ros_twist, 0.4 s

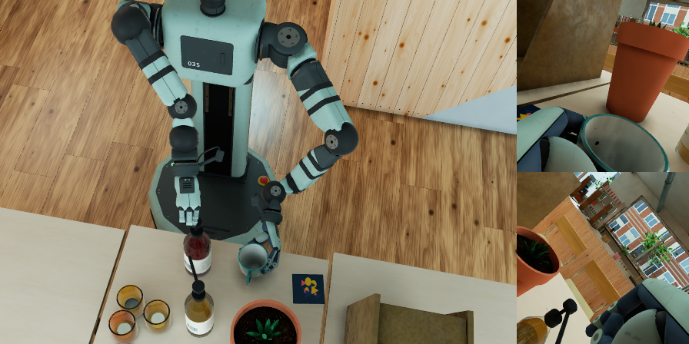R 620 74 350, 33 8 -94, 90 26 34, 0, tips 18 37 68, 15 41 105, 5 37 63, -8 34 56. L 552 227 64, 73 -54 -42, -60 -80 0, 75, tips 13 7 104, 17 -83 106, 3 -78 105, -10 -78 102. Camera 1346 271 1715, -55 -4 -83, -17 98 6

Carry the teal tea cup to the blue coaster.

right_twist: {linear: {x: 0.000, y: 0.000, z: 0.000}, angular: {x: 0.00, y: 0.00, z: 0.00}}
right_gripper: {position: 0.000}
right_thumb: {thumb_x: 0.000, thumb_y: 0.000, thumb_z: 0.000}
right_index: {index_x: 0.000, index_y: 0.000, index_z: 0.000}
right_middle: {middle_x: 0.000, middle_y: 0.000, middle_z: 0.000}
right_ring: {ring_x: 0.000, ring_y: 0.000, ring_z: 0.000}
left_twist: {linear: {x: 0.001, y: 0.001, z: 0.022}, angular: {x: 0.00, y: 0.00, z: 0.00}}
left_gripper: {position: 0.059}
left_thumb: {thumb_x: -0.002, thumb_y: -0.001, thumb_z: 0.001}
left_index: {index_x: 0.000, index_y: 0.000, index_z: 0.000}
left_middle: {middle_x: 0.000, middle_y: 0.002, middle_z: 0.000}
left_ring: {ring_x: 0.000, ring_y: 0.007, ring_z: 0.000}
